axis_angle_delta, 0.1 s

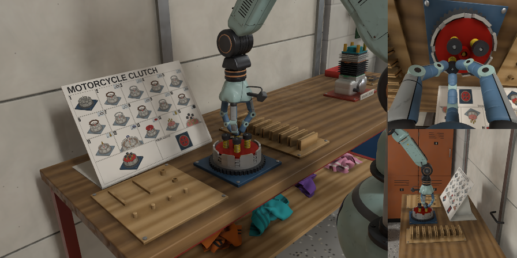R 452 -19 943, 0 0 -100, 45 89 0, 17, tips 0 -17 146, 15 7 146, -14 8 146. Base. Camera -214 694 1334, 72 -59 -37, -65 -75 -6

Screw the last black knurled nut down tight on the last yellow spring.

position: 0.1 0.1 0.0; rotation: 0.00 0.00 -1.00 28.4; gripper: 0.2; thumb: 0.0 2.0 -1.0; index: -2.5 -1.0 -1.6; middle: 2.3 -1.5 -1.6
base: 0.0 0.0 0.0
